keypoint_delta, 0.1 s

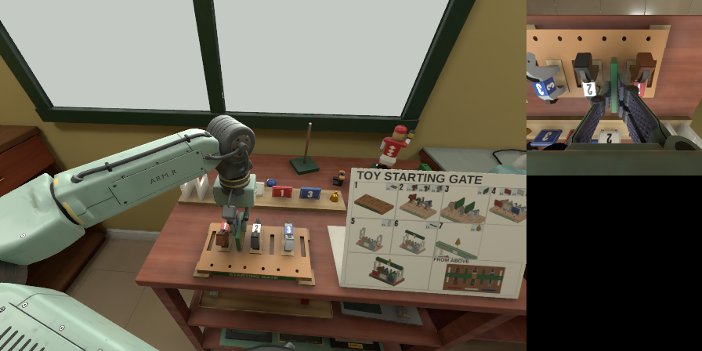R -59 432 342, 0 100 0, -100 0 8, 9. Base. Camera 529, 0 62 78, 100 0 0

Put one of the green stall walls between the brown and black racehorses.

R500502500491500501509500499 B500500500
